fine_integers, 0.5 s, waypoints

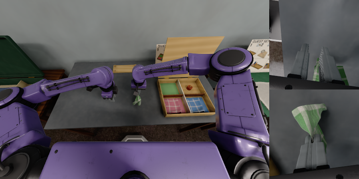R 458 -25 140, 0 0 -100, 3 100 0, 2. L 380 139 202, 0 0 -100, 100 -5 0, 22. Base. Head 0 57. Camera 120 0 709, 54 0 -84, 0 -100 0
45775,-2509,14028,-496,-31397,-53,241,37995,13934,20227,22761,21647,-71,2222,0,0,0,-9,10013

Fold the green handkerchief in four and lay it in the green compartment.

52355,-8990,18427,307,-31349,-591,0,37974,13910,20229,22761,21647,-60,2222,2,1,0,-9,9998
